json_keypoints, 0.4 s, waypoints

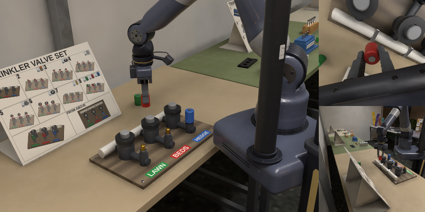R 380 297 125, 1 1 -100, -94 35 -1, 29. Base. Camera -670 701 646, 82 -36 -44, -42 -91 -5
{"arm": {"points": [378.3, 295.9, 245.4, 402.5, 288.1, 125.6, 356.6, 305.3, 125.2]}, "base": [0.0, 0.0, 0.000]}

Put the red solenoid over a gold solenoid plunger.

{"arm": {"points": [299.0, 293.3, 264.7, 319.1, 298.7, 144.8, 279.3, 289.1, 144.7]}, "base": [0.1, 0.0, 0.000]}
